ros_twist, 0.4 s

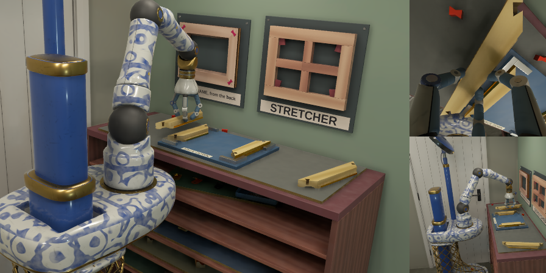R 515 176 70, 1 0 -100, 7 -100 0, 40, tips 0 -33 146, 20 15 144, -20 15 144. Base. Camera -775 -881 519, 77 57 -30, 61 -79 6

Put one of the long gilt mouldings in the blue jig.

twist: {linear: {x: -0.098, y: -0.143, z: 0.030}, angular: {x: -0.02, y: 0.01, z: 1.09}}
gripper: {position: 0.025}
thumb: {thumb_x: 0.000, thumb_y: 0.002, thumb_z: 0.000}
index: {index_x: 0.002, index_y: -0.005, index_z: -0.002}
middle: {middle_x: -0.001, middle_y: -0.003, middle_z: -0.001}
cmd_vel: {linear: {x: 0.000, y: 0.000}, angular: {z: 0.000}}
